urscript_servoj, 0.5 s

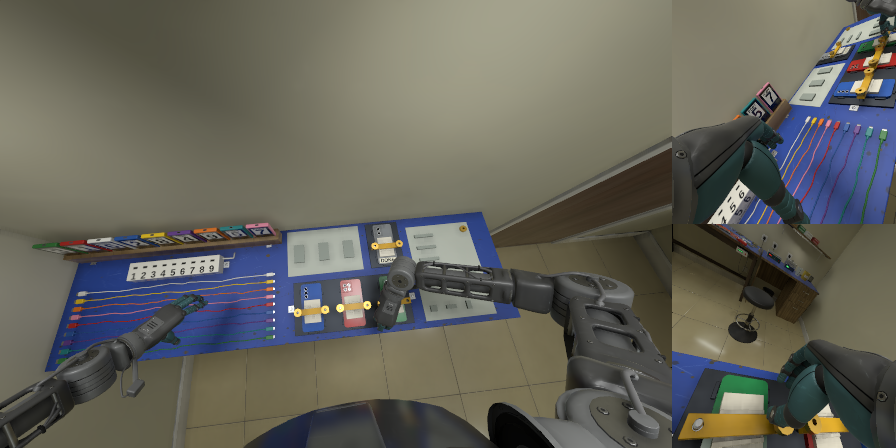R joints 31 52 -86 111 79 -67 -101, 184 -172 47, 0 -1 -100, -89 45 0, 36, tips 19 20 125, 24 71 125, 6 71 125, -10 40 66. L joints 40 106 -100 124 -7 2 66, 252 413 155, 0 0 -100, -82 57 0, 96, tips 15 12 123, 21 -106 124, 4 -106 125, -13 -107 122. Torso joints 584. Base. Head -9 69. Camera 215 -9 864, 36 -6 -93, -15 -99 0
servoj([0.5441, 0.9143, -1.5048, 1.9332, 1.3727, -1.1749, -1.7555]) # right
rq_move(159) # right
set_thumb([0.019, 0.020, 0.125]) # right
set_index([0.024, 0.071, 0.125]) # right
set_middle([0.006, 0.071, 0.125]) # right
set_ring([-0.010, 0.040, 0.066]) # right
servoj([0.7026, 1.8554, -1.7412, 2.1724, -0.1289, 0.0315, 1.1489]) # left
rq_move(0) # left
set_thumb([0.015, 0.012, 0.123]) # left
set_index([0.021, -0.106, 0.124]) # left
set_middle([0.004, -0.106, 0.125]) # left
set_ring([-0.013, -0.107, 0.122]) # left
set_torso([0.584])
set_base([0.000, 0.000, 0.0000])
set_head([-0.1509, 1.1990])

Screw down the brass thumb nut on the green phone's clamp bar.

servoj([0.5579, 0.8495, -1.4970, 1.8992, 1.3737, -1.1951, -1.7300]) # right
rq_move(178) # right
set_thumb([0.011, 0.027, 0.124]) # right
set_index([0.024, 0.072, 0.125]) # right
set_middle([0.006, 0.072, 0.125]) # right
servoj([0.7009, 1.8544, -1.7385, 2.1724, -0.1286, 0.0307, 1.1496]) # left
set_head([-0.1528, 1.1991])
